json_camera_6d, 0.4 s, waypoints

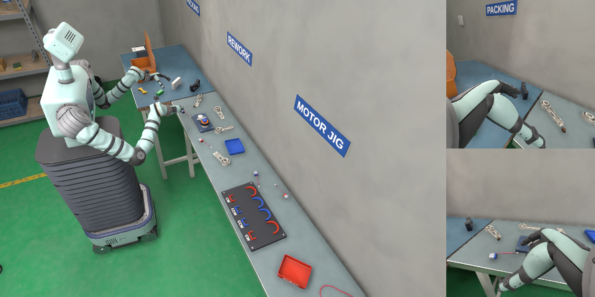R -283 -227 1630, -16 3 99, 97 -16 16, 52, tips 13 -5 104, 13 83 105, 5 37 63. L -366 -420 1742, 77 56 30, -23 68 -69, 81, tips 13 10 103, 18 -89 104, 3 -90 105. Base. Camera 1080, 0 -71 -70
{"right": {"position": [-0.283, -0.227, 1.630], "rotation": [-0.160, -0.987, 0.000, 0.975, -0.158, 0.158], "gripper": 0.052, "thumb": [0.013, -0.005, 0.104], "index": [0.013, 0.083, 0.105], "middle": [0.005, 0.037, 0.063]}, "left": {"position": [-0.366, -0.420, 1.742], "rotation": [0.594, -0.466, -0.656, -0.229, 0.684, -0.693], "gripper": 0.081, "thumb": [0.013, 0.010, 0.103], "index": [0.018, -0.089, 0.104], "middle": [0.003, -0.090, 0.105]}, "base": [0.000, 0.000, 0.000]}

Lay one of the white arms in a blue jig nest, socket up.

{"right": {"position": [-0.284, -0.210, 1.648], "rotation": [-0.160, -0.987, 0.001, 0.975, -0.158, 0.159], "gripper": 0.033, "thumb": [0.013, 0.012, 0.104], "index": [0.014, 0.064, 0.105], "middle": [0.005, 0.037, 0.062]}, "left": {"position": [-0.366, -0.420, 1.742], "rotation": [0.595, -0.465, -0.656, -0.229, 0.684, -0.692], "gripper": 0.081, "thumb": [0.013, 0.010, 0.103], "index": [0.018, -0.089, 0.104], "middle": [0.003, -0.089, 0.105]}, "base": [0.000, 0.000, 0.000]}
